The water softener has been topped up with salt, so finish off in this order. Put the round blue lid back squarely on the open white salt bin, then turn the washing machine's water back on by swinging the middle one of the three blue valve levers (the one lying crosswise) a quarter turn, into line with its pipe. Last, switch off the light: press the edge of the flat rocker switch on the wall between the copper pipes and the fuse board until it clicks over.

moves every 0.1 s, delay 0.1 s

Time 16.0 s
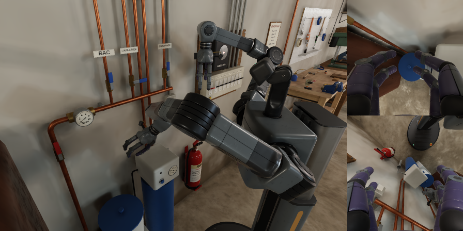C528 R541583502500600500494500400151t522413676i522587676m478587676r478413676e638555525 L447658454427568506555553565044t522532676i522469676m478469676r478532676e517560362

L513467516496512513500e520476507
L514467515496512513500e521477505
L514467514496512513500e520480503
L513467515496512512500e519481502
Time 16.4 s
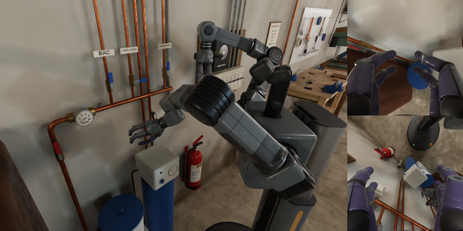C528 R541583502500600500494500400151t522413676i522587676m478587676r478413676e638555525 L451645461418556515554565553044t522532676i522469676m478469676r478532676e526550364

L512467515495512512500
L512467515495513513500
L513468515496513513500
L513467515496512513500
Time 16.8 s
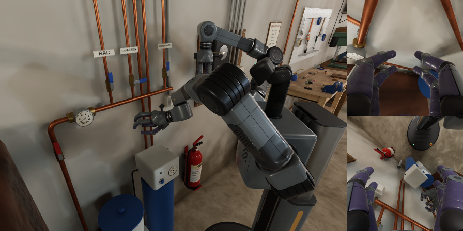C528 R541583502500600500494500400151t522413676i522587676m478587676r478413676e638555525 L458627469413539530548580535044t522532676i522469676m478469676r478532676e534542364

L513467514496512513500
L512467514496512513500e519487497
L512467515496512513500e519488496
L512467515496513513500e516490494
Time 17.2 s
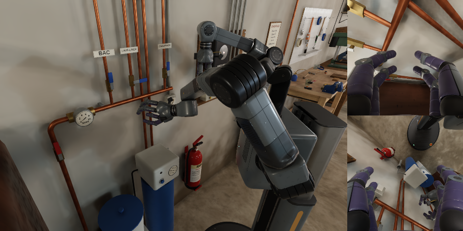C528 R541583502500600500494500400151t522413676i522587676m478587676r478413676e638555525 L463612476414524544536591521044t522532676i522469676m478469676r478532676e542537363

L512467514496513513500e505495487
L512467514497512512500e497500482
L511467514497512512500e500499485
L510467514496513513500
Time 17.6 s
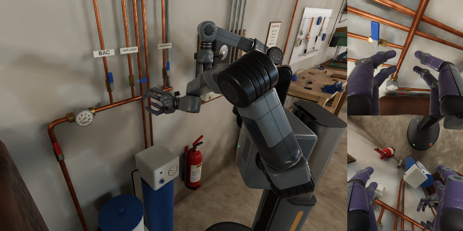C528 R541583502500600500494500400151t522413676i522587676m478587676r478413676e638555525 L468599483419513557524596511044t522532676i522469676m478469676r478532676e544535357

L512467515496513513500e500500485
L512469515496512512500e493505483
L510471512497511511500e494504485
L507477509498509509500e493505487
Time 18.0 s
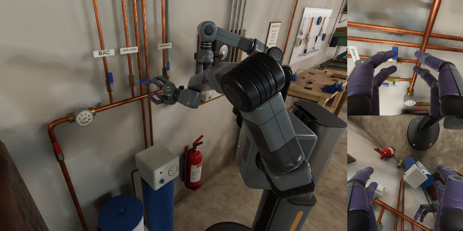C528 R541583502500600500494500400151t522413676i522587676m478587676r478413676e638555525 L473584490429503571507600502044t522532676i522469676m478469676r478532676e544535350

L505483507498507507500e489508488
L503490504499504504500e491507492
hold
hold
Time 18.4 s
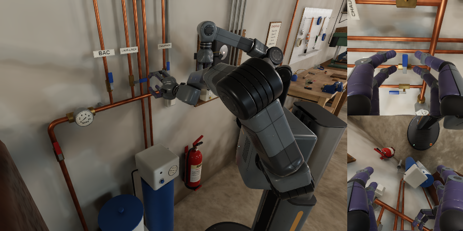C528 R541583502500600500494500400151t522413676i522587676m478587676r478413676e638555525 L474580492434500575500600499044t522532676i522469676m478469676r478532676e541537347

hold
L494500507t500495500i500505500m500505500r500495500
L488500513
L484501518t500495500i500505500r500495500
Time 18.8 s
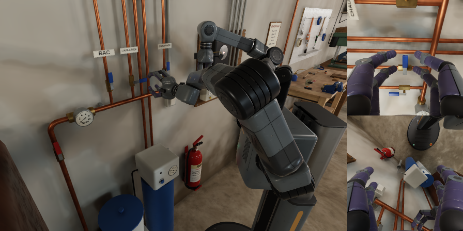C528 R541582502500600500494500400151t522413676i522587676m478587676r478413676e638555525 L472580495434500575500600500037t522528676i522472676m478472676r478528676e539538350

L483501519t500497499i500505499m500505499r500495499
L485500518t500491497i500514496m500513496r500486496
L488499514t500499500i500501500m500501500r500499500
L493499507t500502501i500497501r500503501
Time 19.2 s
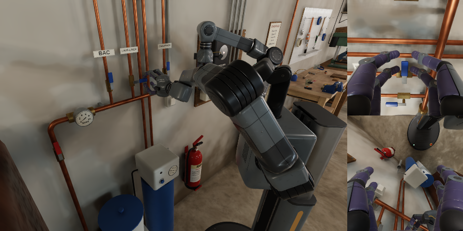C528 R541583502500600500494500400151t522413676i522587676m478587676r478413676e638555525 L465580503434500575500600500023t522522675i522480674m478479674r478520675e536541357

Lm500494502
L500500499
Lt500496500i500504500m500503500r500496500
hold
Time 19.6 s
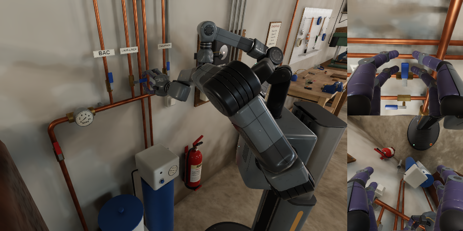C528 R541583502500600500494500400151t522413676i522587676m478587676r478413676e638555525 L465580503434500575500600500028t522523676i522477676m478476676r478524676e535541358

Lt500495500m500504500r500495500
Lt500496500i500504500m500504500r500495500
Lt500496500i500504500m500504500r500496500
Lt500497500m500504500
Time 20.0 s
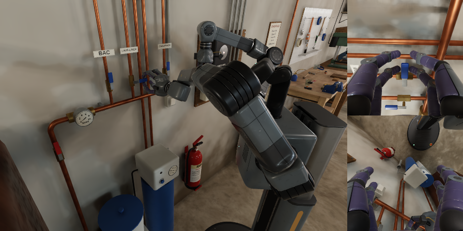C528 R541583502500600500494500400151t522413676i522587676m478587676r478413676e638555525 L465580503434500575500600500017t522518676i522482676m478481676r478519676e535541358

Lt500497499i500504499m500504499r500495499
Lt500492497i500513495m500513495r500486495
L500499500501500500500t500486494i500521491m500522491r500477490
L500496500503500497500m500521491
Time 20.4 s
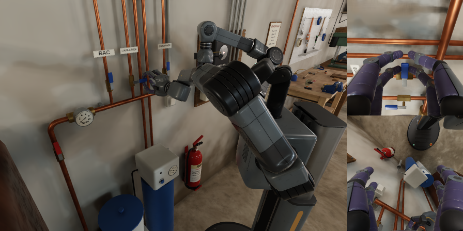C528 R541583502500600500494500400151t522413676i522587676m478587676r478413676e638555525 L464580503434500575500600500000t522510673i522493672m478483675r478517676e535541358

L500493499506500493500t500506503i500490504m500501501r500500501
L500489498509500490500i500489505e495503493
L499486498511500487500t500507503r500499500e494504492
L498485499512500486500m500500501r500496499e492507491
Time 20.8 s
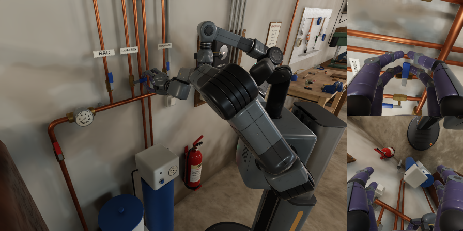C528 R541583502500600500494500400151t522413676i522587676m478587676r478413676e638555525 L464576502434501575515598513011t522516675i522485675m478484676r478522678e533543355

L497486499512500487500r500493498e490508491
L496487498512500487500r500491497e490508491
L496486497513500487500m500500499r500490497e490509490
L495487496512501487500r500489497
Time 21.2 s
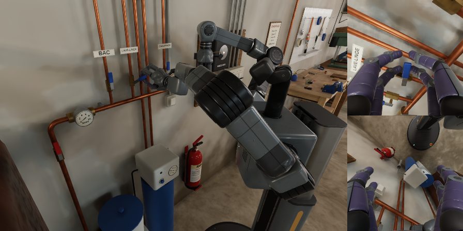C528 R541583502500600500494500400151t522413676i522587676m478587676r478413676e638555525 L463571501433501575537587533014t522517676i522484676m478484676r478521677e529546351

L494487495512501487500r500489497
L494488495512500487500r500489497
L493489495512500487500r500489497
L492489494512500487500r500488496
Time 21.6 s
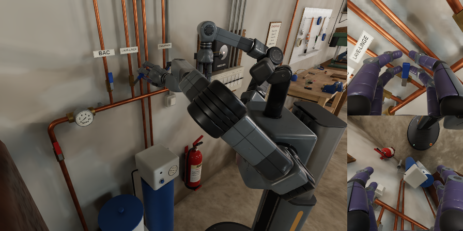C528 R541583502500600500494500400151t522413676i522587676m478587676r478413676e638555525 L461567500434501575552572546014t522517676i522484676m478483676r478519677e525551347

L492490493512500487500
L492491492512500487500m500501500
L491492492512500487500r500489496
L491492492512500487500r500488496e493510492
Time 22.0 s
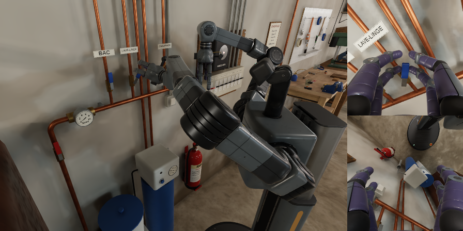C528 R541583502500600500494500400151t522413676i522587676m478587676r478413676e638555525 L458563497434500575565550557014t522517676i522484676m478482676r478518676e520557343

L490493491512500487500m500502500e493510492
L490494491512500487500e492513492
L490496491512500487500e492514492
L489496490512500486500m500503499
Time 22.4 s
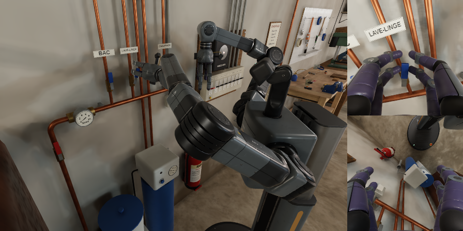C528 R541583502500600500494500400151t522413676i522587676m478587676r478413676e638555525 L454561494434500575573525564014t522517676i522484676m478482677r478517676e517562339

L489497490512500486500m500504499
L489498490512500487500
L489499490512500487500r500488496
L490500492510500489500m500504499
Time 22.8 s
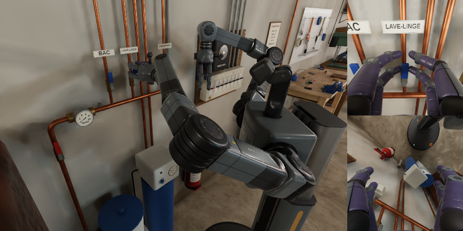C528 R541583502500600500494500400151t522413676i522587676m478587676r478413676e638555525 L450560490434500575575494566014t522517676i522484676m478482676r478518676e514568336

L492500493507500492500t500504500i500495500m500500499r500493496
L493500494504499496500t500513500i500487500m500489499r500502497
Li500487500m500486499r500503496
Lm500489500r500503497
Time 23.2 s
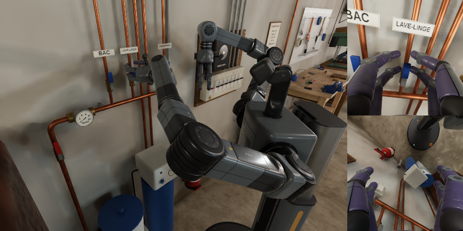C528 R541583502500600500494500400151t522413676i522587676m478587676r478413676e638555525 L448561489434500575574486565034t522527676i522474676m478475675r478524675e512571335

Li500496500r500501498
Lr500500499
Lr500499499
Lr500499500
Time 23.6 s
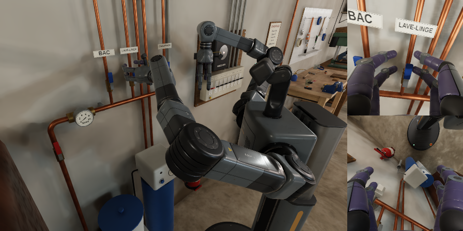C528 R541583502500600500494500400151t522413676i522587676m478587676r478413676e638555525 L448560488434500575574486566040t522530676i522470676m478471675r478528674e512571335

hold
hold
L507500492
L516501483r500499501
L527505478499501500500e509498474
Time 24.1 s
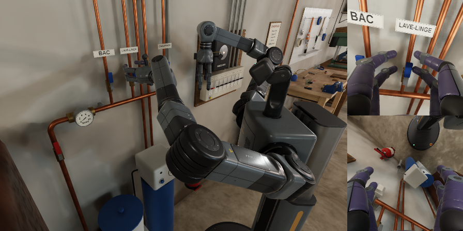C528 R541583502500600500494500400151t522413676i522587676m478587676r478413676e638555525 L451561485434500575574486566040t522530676i522470676m478471675r478528675e513572331

L534511479498502499500t500496500i500504500m500503500r500499501e510498474
L535522496496504499500t500495500i500505500m500504501r500496501e504501487
L532533516495506499500t500495500i500505500m500504500e497503504
L528538528494507499500t500495500i500505500m500505500r500496500e493503514
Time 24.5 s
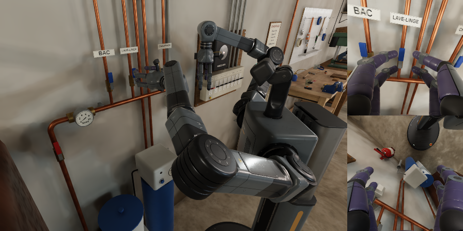C528 R542582501500600500494500400151t522413676i522587676m478587676r478413676e638555525 L466570483438504579578488562031t522525676i522475676m478474676r478525676e515572326

L527538531494507499500t500495500i500505500m500505500r500495500e492503518
L528537529494507499500t500495500i500505500m500505500r500495500e492503520
L529536526494507500500t500495500i500505500m500505500r500495500e492504521
L529536525495507500500t500495500i500505500m500505500r500495500e493504522
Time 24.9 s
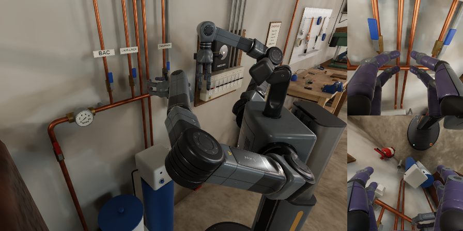C528 R541583502500600500494500400151t522413676i522587676m478587676r478413676e638555525 L478587496447512584584493554020t522519676i522480676m478479676r478520676e511574334

L528537526495507499500t500495500i500505500m500505500r500495500
L527537528494507499500t500495500i500505500m500505500r500495500
L526536528494507499500t500495500i500505500m500505500r500495500
L527536527494507499500t500495500i500505500m500505500r500495500
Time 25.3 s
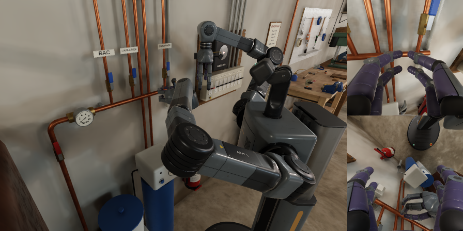C528 R541583502500600500494500400151t522413676i522587676m478587676r478413676e638555525 L491604509456520588589496545008t522513676i522486676m478485676r478514676e508576346

L528536526494507499500t500495500i500505500m500505500r500495500e497504530
L528536527495507500500t500495500i500505500m500505500r500495500e498503531
L528536527495507500500t500496500i500505500m500505500r500495500
L527535526494507499500t500499500i500502500m500502500r500498500
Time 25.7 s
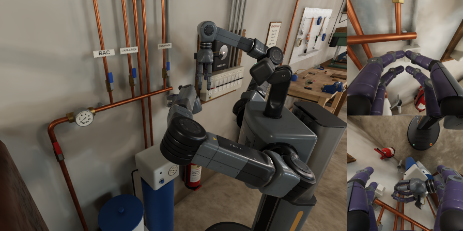C528 R541583502500600500494500400151t522413676i522587676m478587676r478413676e638555525 L505622523467529590594499535000t522507676i522491677m478491676r478509676e507579360

L525533524495506499500t500492497i500512495m500511495r500488495
L520525519496505499500t500496498i500507497m500505497r500494497
L514518513497504500500m500505498r500495498
L507509506
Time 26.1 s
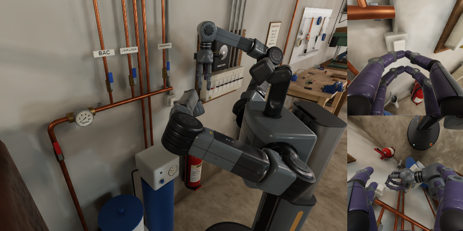C528 R541583502500600500494500400151t522413676i522587676m478587676r478413676e638555525 L512632531473534590596500529000t522507676i522492676m478492675r478507676e507581371

hold
hold
Li500505497m500504498r500496498
Li500505498
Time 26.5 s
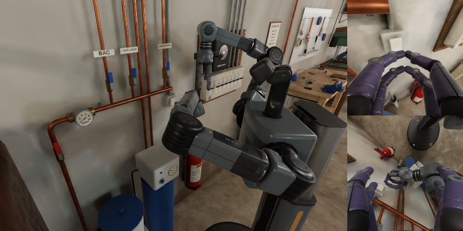C528 R541583502500600500494500400151t522413676i522587676m478587676r478413676e638555525 L513633531473534590596500528000t522507676i522492676m478492676r478507676e507582371

L498500503
L493500508i500505498
L488500513t500497498i500505498e505495511
L485500517e506495515
